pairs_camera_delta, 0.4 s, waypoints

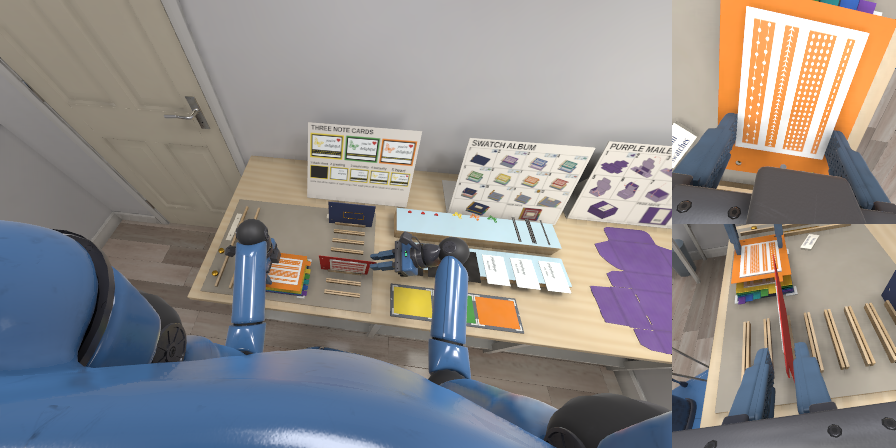R 121 117 765, -81 20 55, 12 -86 50, 22. L -216 144 828, 0 54 84, -13 83 -54, 87. Base. Head 11 57. Camera 843, 0 -54 -84

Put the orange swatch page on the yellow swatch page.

R: position x=-30 y=+8 z=+21 rotation rx=-0.1 ry=+0.2 rz=+0.1 | L: position x=-1 y=+10 z=+15 rotation rx=+0.1 ry=+0.1 rz=+0.0 grip=-17 | base forward=+0 left=+0 turn_left=+0.0 | head pan=-0.1 tilt=+0.0
